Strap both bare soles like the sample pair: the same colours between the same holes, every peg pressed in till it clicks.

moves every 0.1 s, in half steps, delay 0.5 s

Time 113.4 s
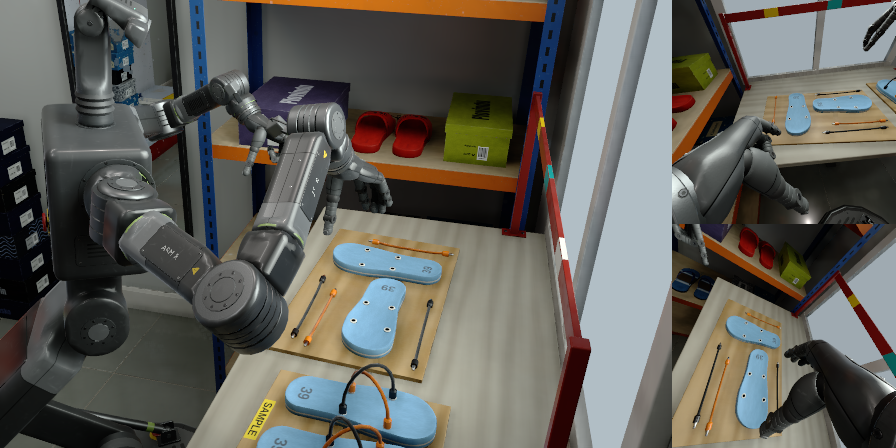C527 R509626509501600501561499579096t515488623i521606624m504606625r487607622l472604602e474617424 L467643597501587450400500497072t515512623i515395624m506457574r490460566l478461559e387637666

hold
R498496502
hold
hold
R498498500
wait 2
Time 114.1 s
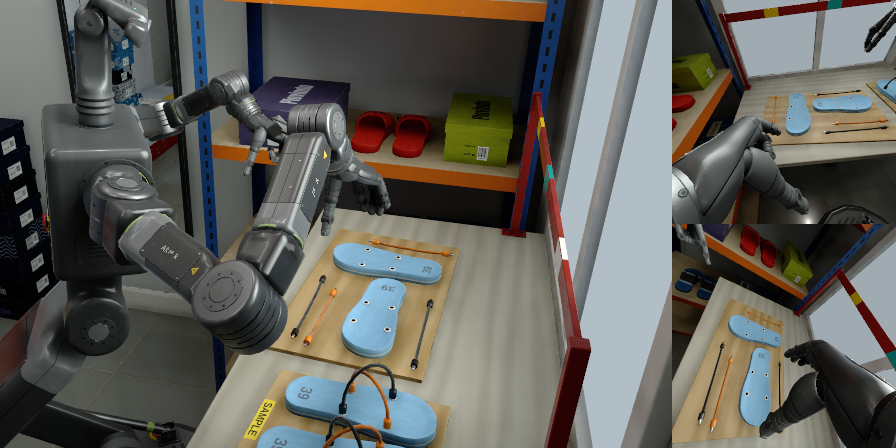C527 R508626508500600500561500579096t515488623i521606624m504606625r487607622l472604602e474617424 L467643598501587450400500497072t515512623i515395624m506457574r490460566l478461559e387637666

hold
Rm500499500
Ri498500500m500485500r500492501l500499501
Ri496500500m500453485r500462496l502480507
Ri495500500m501446465r502438471l505448498
Rm502461454r502449450l507439471
Ri498500500m502484466r503477452l505461452
Rl502488465
Rr500500492l500501484
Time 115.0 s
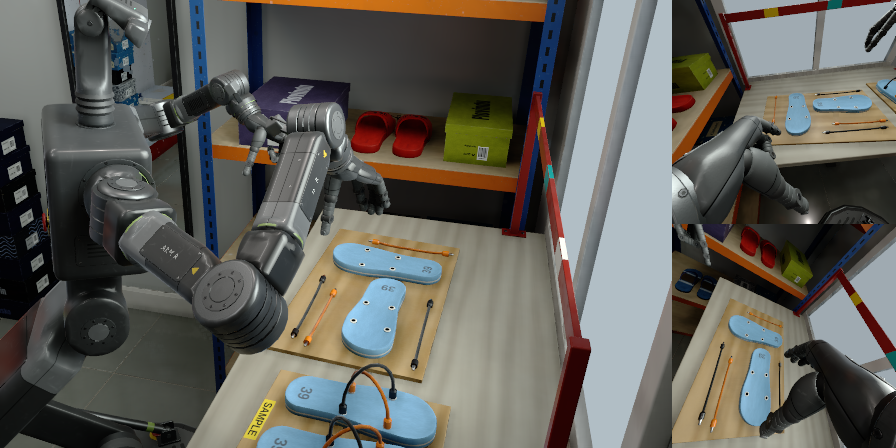C527 R508626508500600500561500579096t515488623i521606624m504602625r488605622l472604602e474617424 L467643598501587450400500497072t515512623i515395624m506457574r490460566l478461559e387637666

Rr500500498l501500497
Rl501500498
Rl500500498
Rl500500499
